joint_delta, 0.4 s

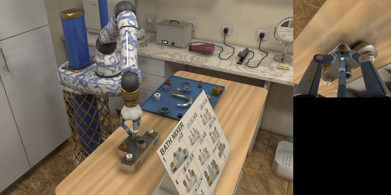R joints 26 44 -21 97 21 44 -79, 427 -327 70, 0 0 -100, 93 36 0, 11, tips 0 -13 146, 12 7 146, -12 7 146. Torso joints 591. Base. Camera 959 -1096 810, -44 74 -52, 86 50 -2

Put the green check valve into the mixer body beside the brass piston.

R500501500500500499500505t500497499i502501500m497501500 B500500500
